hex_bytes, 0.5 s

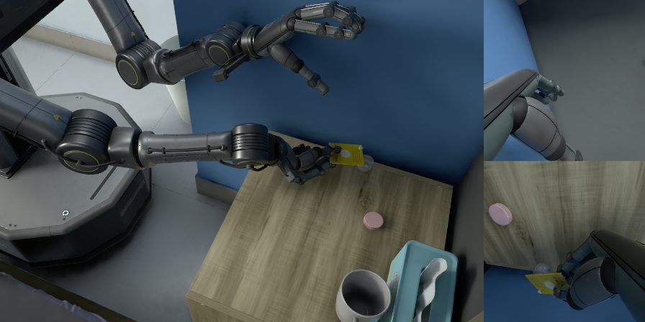R 208 779 620, 89 7 45, -6 100 -4, 0, tips 18 43 148, 28 60 149, 8 60 149, -12 49 70, -26 48 64. L 161 492 602, 83 20 -52, -19 98 8, 114, tips 18 13 147, 25 -124 148, 5 -125 149, -15 -125 145, -33 -123 122. Camera 842, 0 79 61, 100 0 0

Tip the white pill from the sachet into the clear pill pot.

80A8818996C287898BFFF8008008008008008008008008008008008008008008007FF800800800800800000800800800800800800800800800800800800800800800
